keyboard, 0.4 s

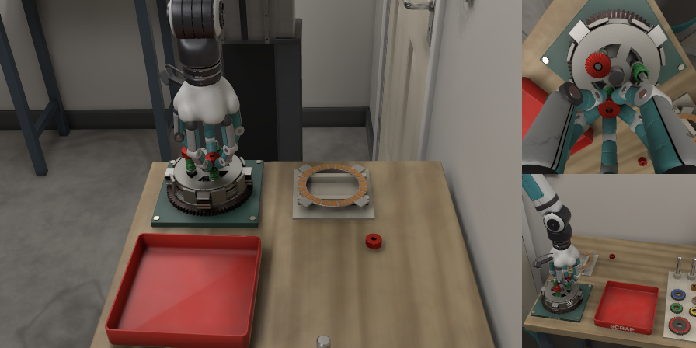R -111 609 878, 0 100 0, 99 0 -16, 20, tips 0 -18 146, 18 -5 146, 10 15 146, -10 14 146, -17 -5 147. Base. Camera 1562, -3 59 80, 100 5 0

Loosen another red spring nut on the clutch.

> q46 x15
